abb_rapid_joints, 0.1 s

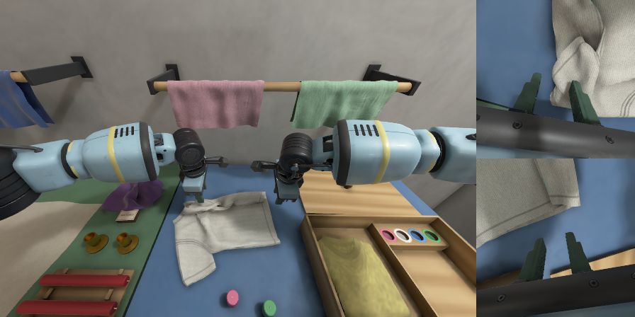R joints 132 30 -110 102 -95 70 -17, 548 -130 67, 21 0 -98, 98 -2 21, 29. L joints 122 28 -99 93 85 -79 -25, 566 123 60, 14 0 -99, -99 1 -14, 41. Torso joints 367. Base. Head 0 38. Camera 215 0 481, 79 0 -61, 0 -100 0
T_ROB_R: MoveAbsJ [131.8,30.5,-110.0,101.8,-94.5,70.1,-16.7], vmax, fine, tool0;
T_ROB_R: g_MoveTo 29.4;
T_ROB_L: MoveAbsJ [122.5,28.4,-98.8,92.9,84.7,-78.9,-24.9], vmax, fine, tool0;
T_ROB_L: g_MoveTo 40.8;
Set_torso [366.8];
Set_base [0.0,0.0,0.0];
Set_head [0.1,37.9];

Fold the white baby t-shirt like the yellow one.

T_ROB_L: MoveAbsJ [120.8,27.4,-98.5,89.0,87.7,-80.0,-28.3], vmax, fine, tool0;
T_ROB_L: g_MoveTo 43.5;
Set_head [0.0,38.0];
